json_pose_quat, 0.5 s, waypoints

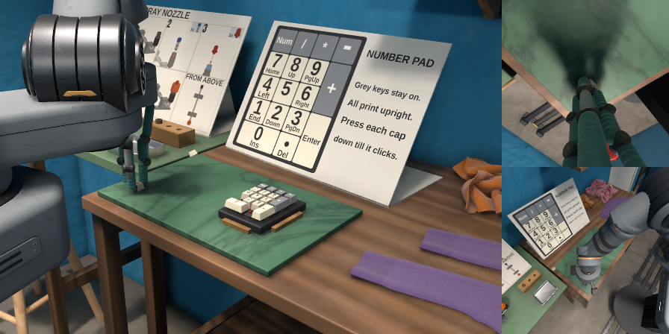R 472 98 816, 0 0 -100, -13 -99 0, 18. Camera -237 -482 1197, 83 41 -37, 44 -90 1
{"arm": {"position": [0.472, 0.098, 0.816], "rotation": [0.001, -0.998, 0.064, -0.001], "gripper": 0.018}}

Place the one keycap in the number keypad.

{"arm": {"position": [0.474, 0.037, 0.853], "rotation": [0.002, -0.954, 0.299, -0.002], "gripper": 0.014}}
